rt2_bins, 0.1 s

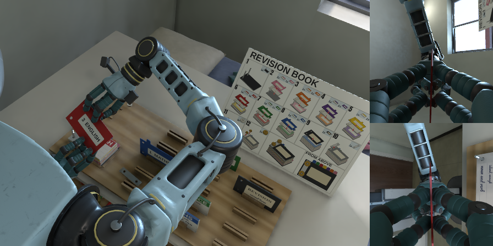R 370 59 209, -66 41 -63, 68 -4 -73, 0, tips 19 -6 130, 19 6 131, -19 6 130, -19 -5 131. L 307 37 151, 66 -42 63, 68 -4 -73, 7, tips 18 10 131, 19 -13 131, -19 -12 131, -19 12 131. Base. Camera -67 -373 897, 60 24 -77, 47 -88 9

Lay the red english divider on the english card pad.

0 128 128 128 128 128 128 254 128 128 128 128 128 128 128 128 128 128 128 128 128 128 128 128 128 128 254 128 127 128 128 129 128 128 129 128 128 127 128 128 128 128
